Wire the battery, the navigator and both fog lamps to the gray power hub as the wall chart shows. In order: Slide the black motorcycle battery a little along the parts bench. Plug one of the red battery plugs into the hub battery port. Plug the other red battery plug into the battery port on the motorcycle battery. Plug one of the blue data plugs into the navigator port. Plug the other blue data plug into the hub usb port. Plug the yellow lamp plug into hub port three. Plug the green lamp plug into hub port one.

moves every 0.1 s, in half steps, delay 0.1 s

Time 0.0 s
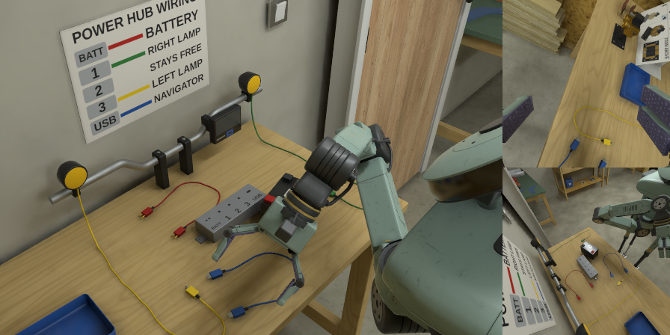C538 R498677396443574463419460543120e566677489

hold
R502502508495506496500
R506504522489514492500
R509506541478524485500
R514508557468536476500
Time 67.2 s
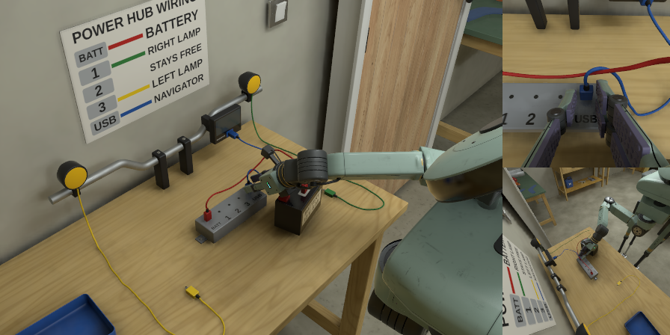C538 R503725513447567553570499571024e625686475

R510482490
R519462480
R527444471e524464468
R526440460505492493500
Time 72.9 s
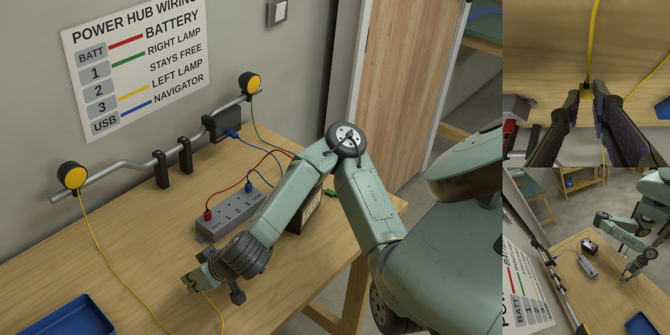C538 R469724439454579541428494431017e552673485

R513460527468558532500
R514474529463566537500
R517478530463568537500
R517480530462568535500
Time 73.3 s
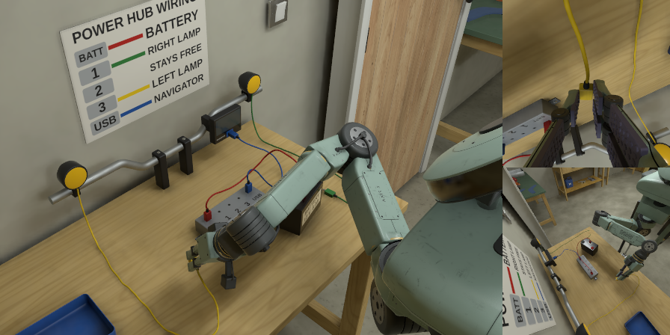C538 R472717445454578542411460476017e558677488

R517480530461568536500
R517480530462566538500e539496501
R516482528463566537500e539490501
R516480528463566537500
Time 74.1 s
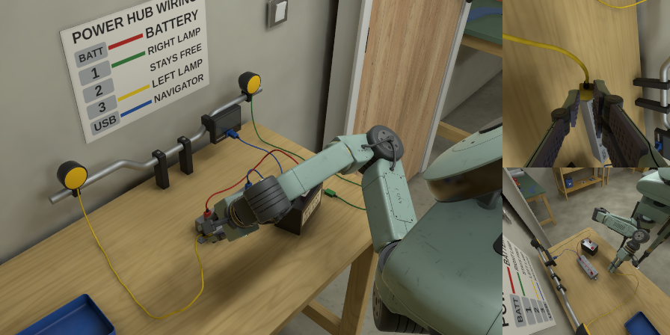C538 R480708459453577543475441577017e575679490

R521486546463566539500
R523490553463564541500
R528490562466564542500
R536496576470560540500
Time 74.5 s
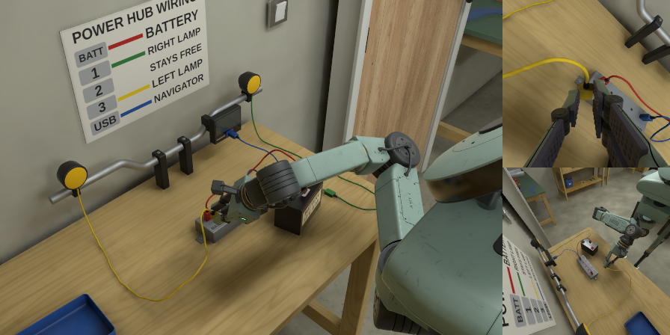C538 R485706470451575545532467589017e586687491

R539504590473552538500
R541512597482540533500
R541518597491530525500
R536526588496522518500
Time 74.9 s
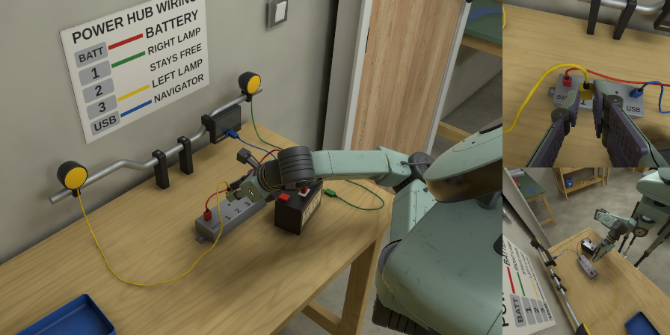C538 R494708491448569550564492576017e603702488

R530534573497514515500
R520546555499508510500
R507550537
R494540526
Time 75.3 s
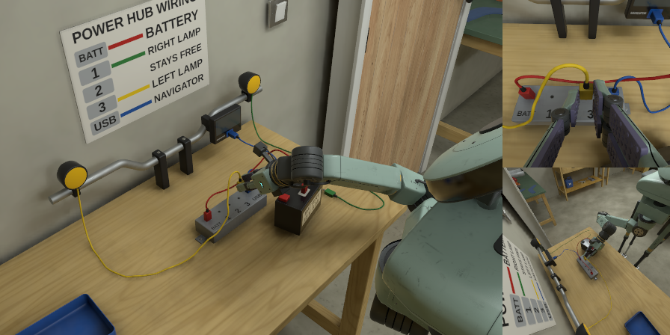C538 R498717504447566553570499572017e611715484

R487522521
R489508513
hold
hold
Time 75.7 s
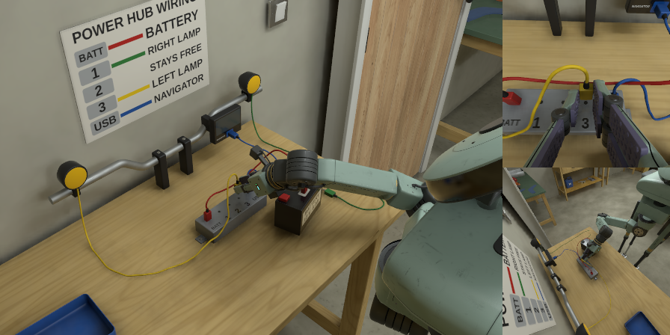C538 R496720507447566553570498572017e610716485

hold
R502506499501502502500
R503514498
R503516496499500503500
R501514497
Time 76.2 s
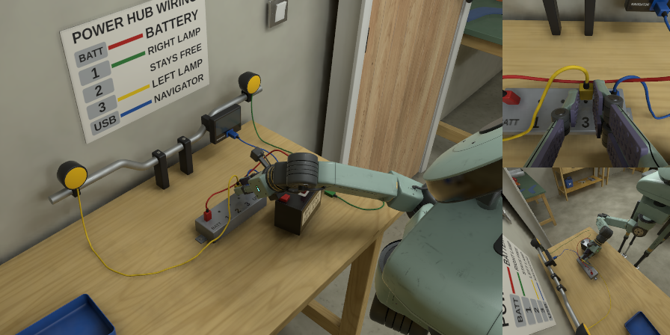C538 R496722507447566554570499571017e611718484

R502514499
R502514499499502498500
R502516499498502497500
R500520500495500496500
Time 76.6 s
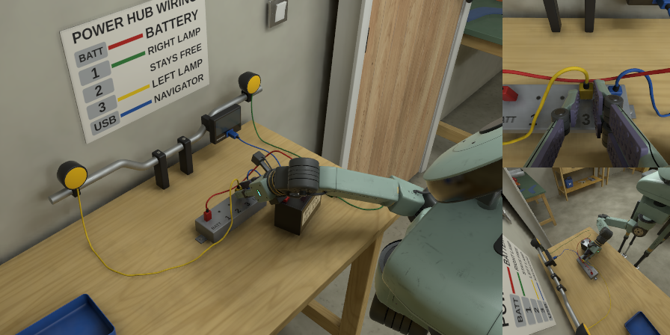C538 R496724506446565554570499571017e612720483

R500522500
R500526500494500494500
hold
hold
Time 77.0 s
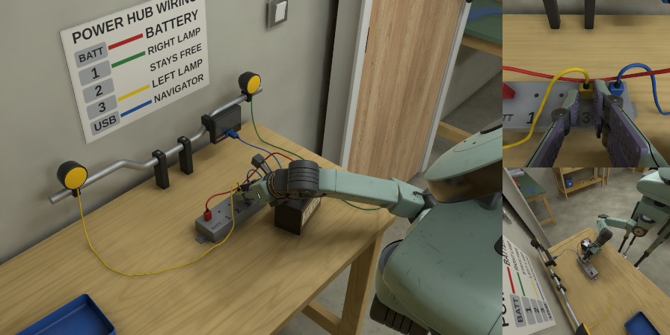C538 R497726506447566553570499571017e612721483

R500512500
R500506500498500497500
R500502500500500500500
R500496500
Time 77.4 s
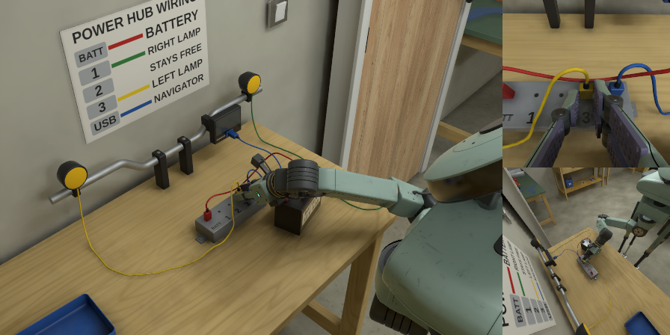C538 R497726506447566553570500571017e612721483

hold
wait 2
R500500500500500500500
hold
hold
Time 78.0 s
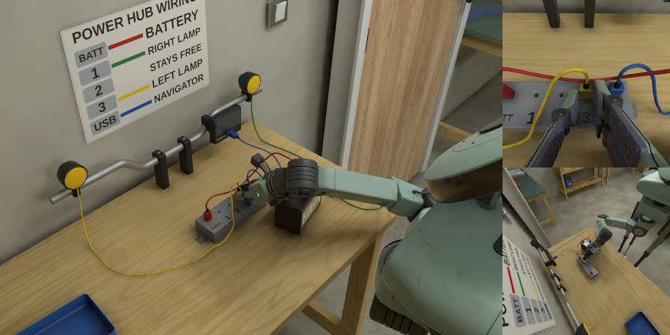C538 R496726506447567553570499571017e611720483

hold
R500500500500500500510
R500500500500500500507
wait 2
R502500499
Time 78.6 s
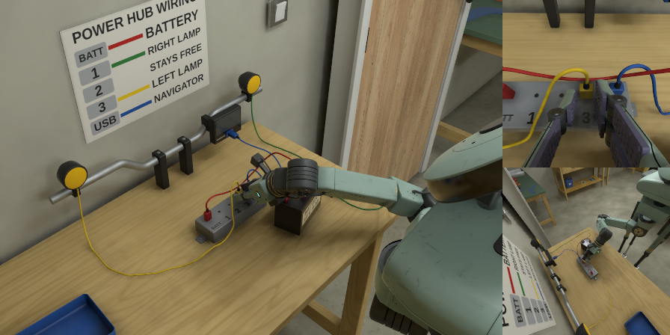C538 R496726506447567553570499571024e611720483

R508488493501500502500
R514474485
R525456475
R534444467
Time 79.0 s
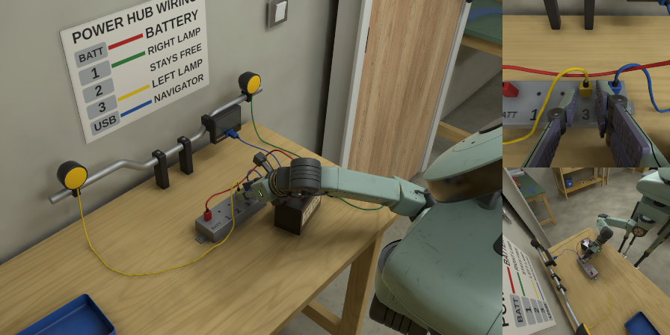C538 R498723505447566553570500571024e613719483

R541434468
R547424474499500498500
R551420485498498497500
R555414496495498496500
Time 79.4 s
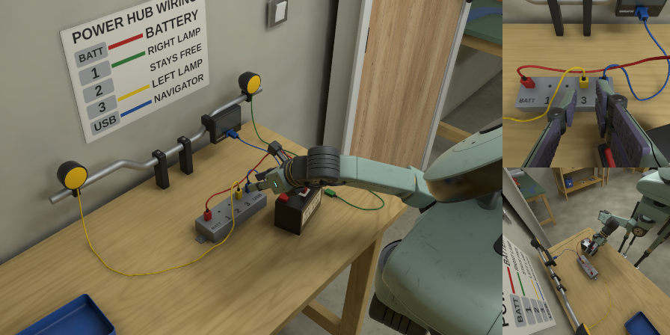C538 R508706498447566553570499571024e619709481

R566420511495498496500
R573434523494498494503
R583450534494496494500
R590472541494496494504
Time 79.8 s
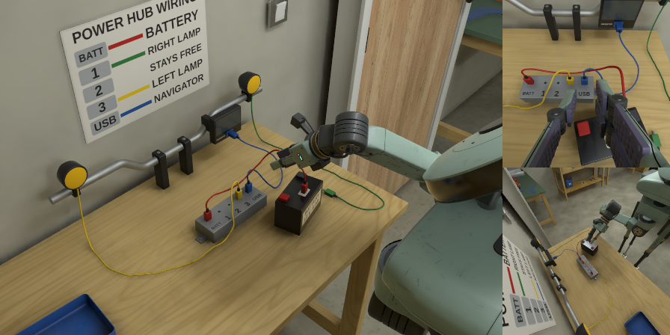C538 R521692500448570550569499572024e625703477

R596490549492496493500
R593504551493498492500
R593518551493498492500e546516456
R589530548494498494504e548516450
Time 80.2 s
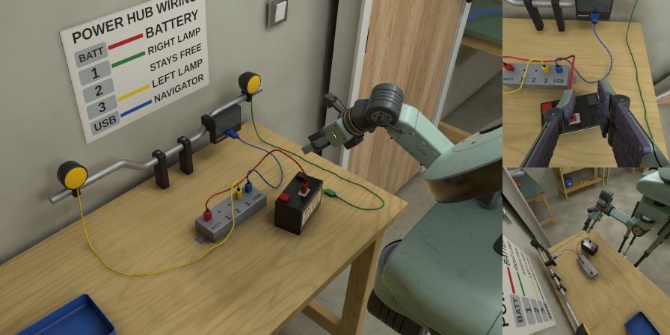C538 R544689511451575544567500574028e636708467

R579550543494498494500
R564570535495498496500
R541588523498498497500
R519600510
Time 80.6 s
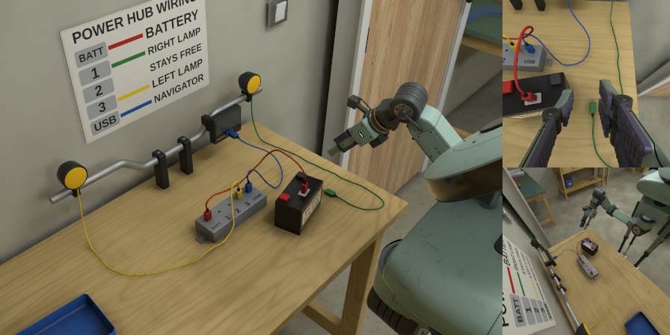C538 R560702520452578540565501576032e642719459

R505598502
R499590498
R499566498
R499544498
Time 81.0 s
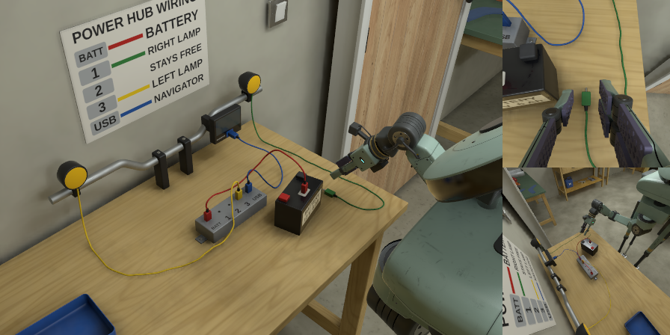C538 R561720521453578540565500576032e643732453

R499522498
hold
R500500500
hold
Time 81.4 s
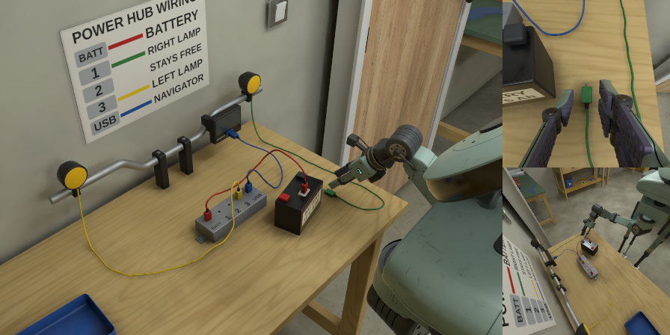C538 R561726520453578540565500576032e642736451

hold
R499510503
R496520505499500498496
R494528506
R494534506500502500496
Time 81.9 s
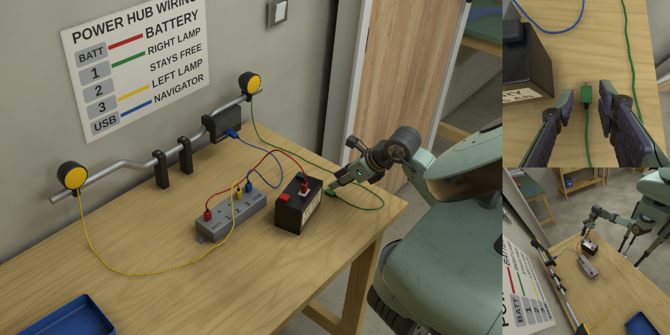C538 R560729521454579540565500576028e642738451

R497532504
R501524502500500500500
R500516500
R500510500
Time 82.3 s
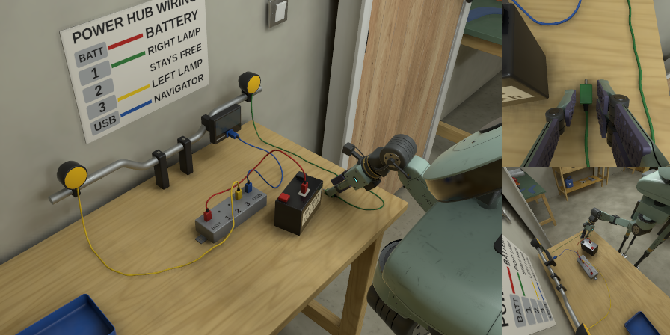C538 R560735522454579540565500576026e641742449

R500506500
hold
hold
R500502500500500500474
hold
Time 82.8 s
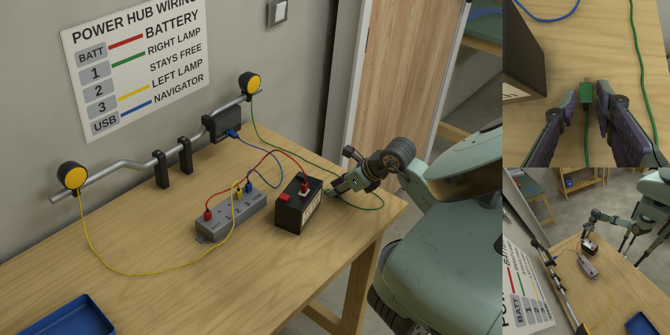C538 R560736522454579540565500576026e641743448

hold
hold
hold
hold
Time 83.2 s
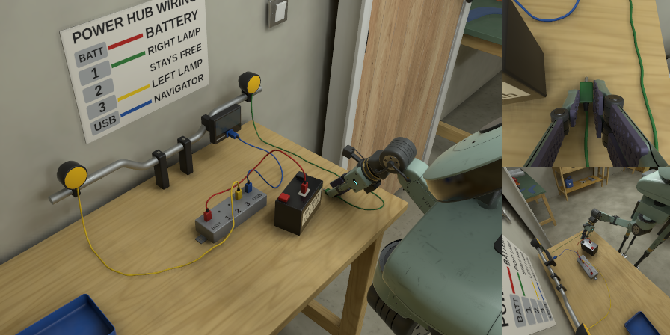C538 R560736522454579541565500576017e641743448

hold
hold
hold
hold
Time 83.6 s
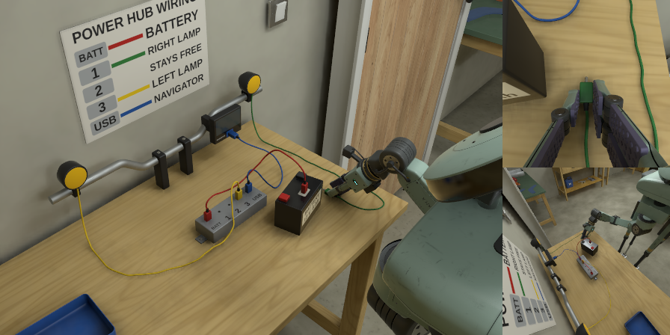C538 R560736522454579541565500576017e641743448

R498484501
R497464504
R498438508
R493418513502496499500
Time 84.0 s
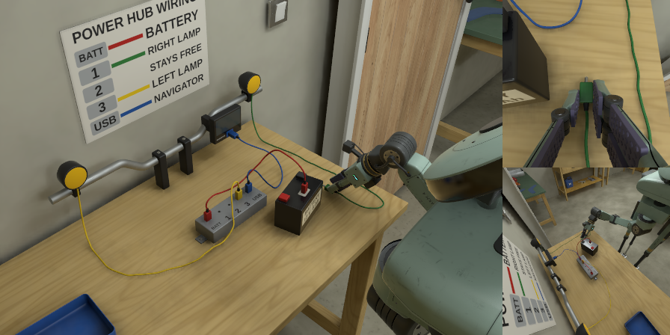C538 R559729523454579540565500576017e641737452

R477412524509486492500
R458418540518474487500
R442430551525464484500
R432444559530456481500
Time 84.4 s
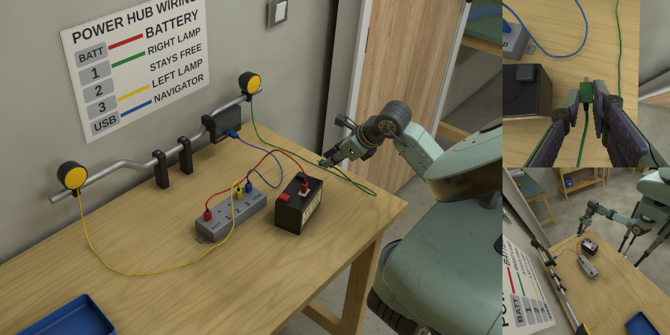C538 R551711531453579540550486586017e636720465

R426452560536452478500
R422456558539450476500
R418460546543444471500
R416464534547440469500
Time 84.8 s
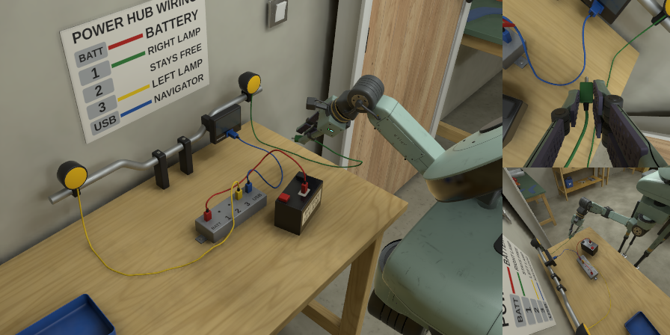C538 R534701542452576543508455589017e625708477

R414468519548440466500e449470536
R417476503547440465500
R420482488547440465500
R423484477548440466500
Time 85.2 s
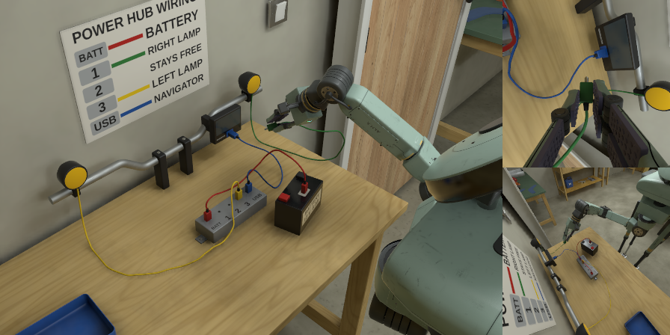C538 R515695543450573547457432560017e614700484

R426490466547442465500
R425494457547440462500
R428496446547440462500
R437502437547442462500
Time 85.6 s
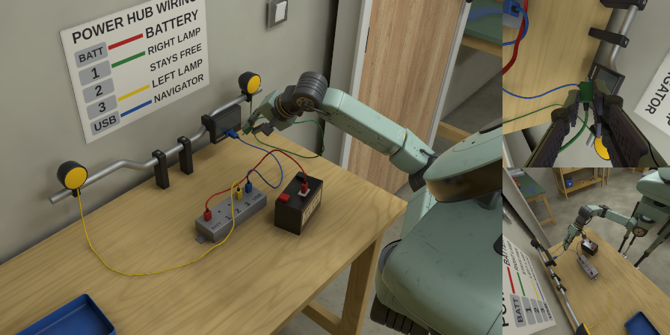C538 R499693534449570550422438507017e608694486

R446510425546446463500
R454516414544448464500
R466524407540452466500
R476528401537456468500e496482497
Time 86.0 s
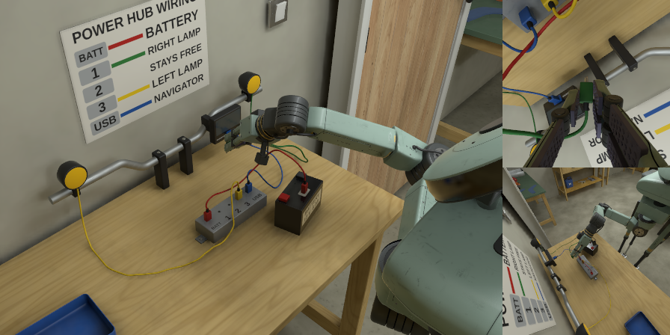C538 R489696518447567553415463462017e606689486

R484532401533462472500
R486536407529466474500
R491544427522474478500
R494558444516480484500
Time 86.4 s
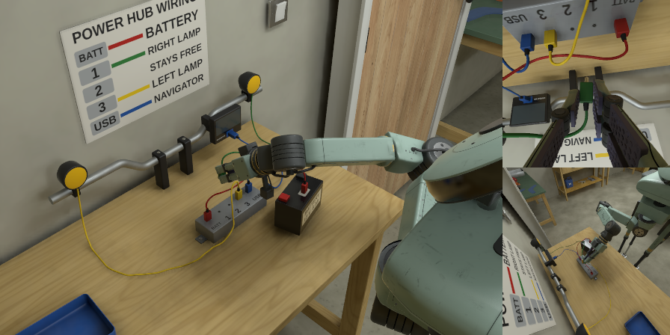C538 R486703497446564555425493434017e605685485

R495564471508488491500
R497560495
R495548507
R492534511
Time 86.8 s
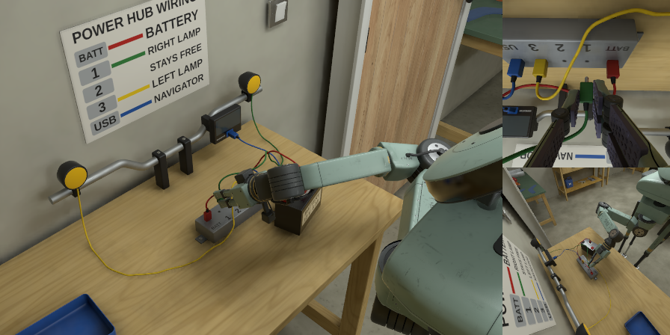C538 R485718493446564555430501429017e604688486

R494516506
hold
hold
hold
R498508501
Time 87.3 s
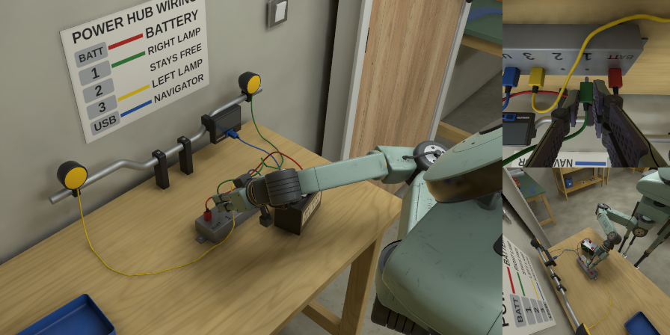C538 R484720494446564554430501429017e603689487

R498516501502498499500
R500518500e499516503
R500514500
R499514498
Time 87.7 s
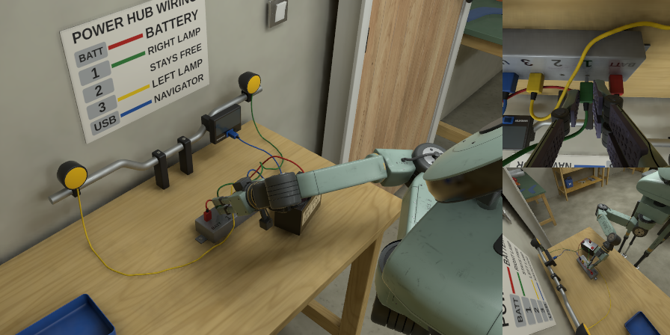C538 R484723494446564554430502428017e603691487

R500516500499500498500
R500520500496500497500
R500524500495500496500
R500526500494500494500
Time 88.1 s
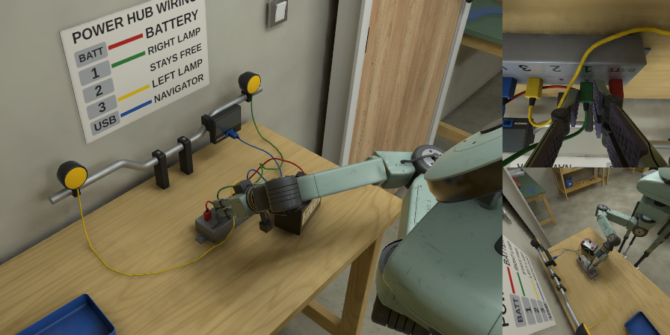C538 R484724494445563555430501428017e603692487

R500528500493500492500
hold
hold
R498516501495500496500
R500510500496500497500
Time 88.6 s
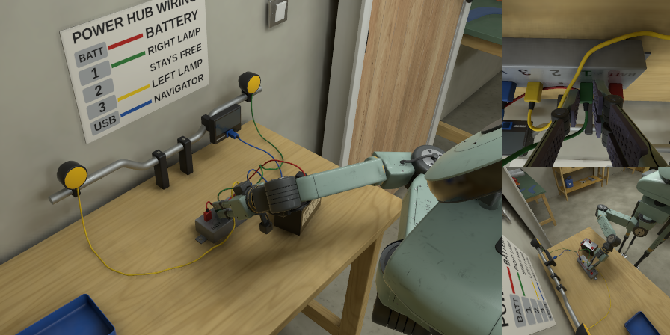C538 R484725493446564554430502428017e603692488

R500504500499500498500
R500498500500500500500
hold
hold
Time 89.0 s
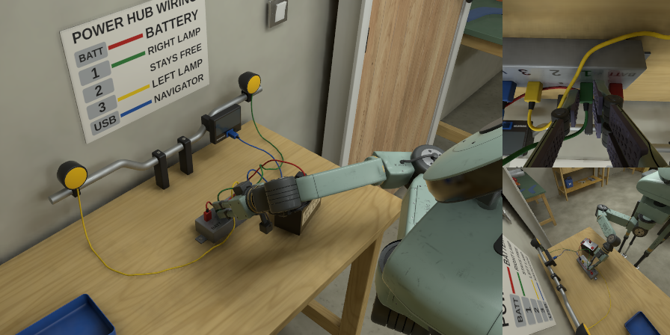C538 R484725493446565554430502428017e603692487

hold
R500498500500500500510
R500498500500500500507
hold
R500500500
